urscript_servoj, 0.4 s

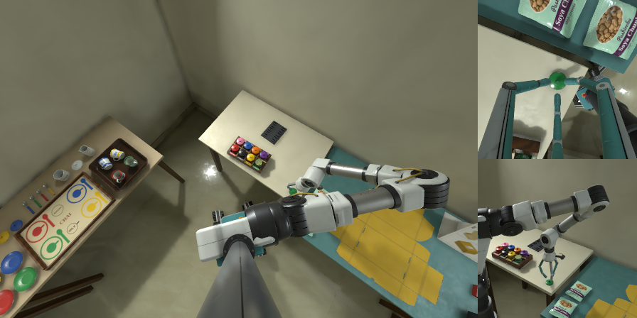R joints 23 107 -74 132 -117 44 100, 155 -407 49, 0 0 -100, -50 86 0, 33, tips 0 -23 200, 20 12 199, -20 12 199. Torso joints 444. Base. Camera 31 -26 1143, 35 -9 -93, -25 -97 -1
servoj([0.4019, 1.8593, -1.2871, 2.3066, -2.0353, 0.7640, 1.7434])
rq_move(207)
set_thumb([0.000, -0.023, 0.200])
set_index([0.020, 0.012, 0.199])
set_middle([-0.020, 0.012, 0.199])
set_torso([0.444])
set_base([0.000, 0.000, 0.0000])

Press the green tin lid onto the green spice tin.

servoj([0.3925, 1.8038, -1.3054, 2.2731, -2.0878, 0.7626, 1.7779])
rq_move(223)
set_thumb([0.000, -0.015, 0.200])
set_index([0.015, 0.009, 0.199])
set_middle([-0.014, 0.009, 0.199])
set_base([0.000, 0.000, -0.0001])
